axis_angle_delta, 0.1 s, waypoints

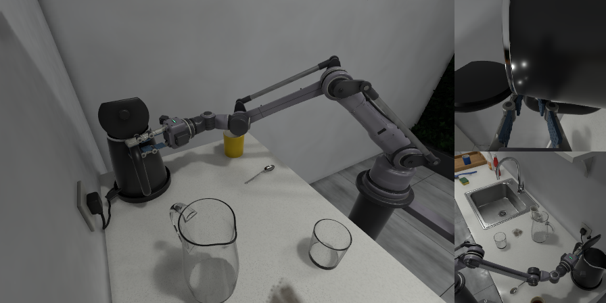R 712 -301 1104, 98 21 1, 2 -4 -100, 24. Camera 725 261 1451, -37 -72 -58, -89 46 -1

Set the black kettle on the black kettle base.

position: -0.1 0.0 -0.1; rotation: -0.99 0.09 0.06 1.1; gripper: 3.9
